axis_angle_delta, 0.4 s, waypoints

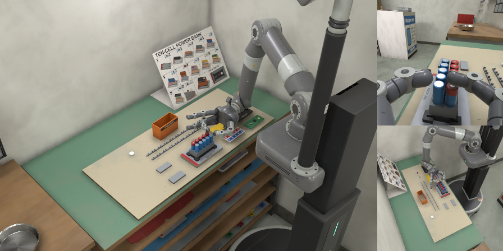R 424 140 112, -28 96 -3, 96 28 0, 19, tips 0 -22 157, 30 115 165, 0 20 160, -30 115 165. Base. Camera -597 1073 1278, 61 -48 -63, -63 -78 0

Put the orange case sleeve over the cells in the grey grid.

position: 3.6 1.3 2.2; rotation: -0.98 -0.22 -0.01 20.9; gripper: 5.0; thumb: 0.0 -1.5 0.2; index: 0.0 0.8 -0.7; middle: 0.0 1.6 0.2; ring: 0.0 0.9 -0.8
base: 0.0 0.0 0.0
